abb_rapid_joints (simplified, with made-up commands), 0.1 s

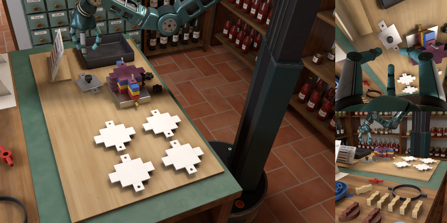R joints -8 46 73 -21 -84 -151, 656 44 188, 1 0 -100, -91 42 -1, 48, tips 0 -33 153, 28 16 152, -28 16 152. Torso joints 742. Base. Camera 363 1169 856, -3 -76 -65, -100 -1 6
MoveAbsJ [-8.2,45.8,72.9,-20.7,-83.6,-151.0], v10, fine, tool0;
g_MoveTo 48.1;
Set_thumb [0.0,-32.8,152.5];
Set_index [27.8,16.0,152.5];
Set_middle [-27.9,16.1,152.1];
Set_torso [741.6];
Set_base [0.0,0.0,0.0];

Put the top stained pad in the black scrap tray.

MoveAbsJ [-9.8,41.0,84.8,-22.6,-91.8,-150.8], v500, fine, tool0;
g_MoveTo 76.5;
Set_thumb [0.0,-49.0,152.5];
Set_index [41.9,24.6,152.5];
Set_middle [-42.2,24.3,152.1];
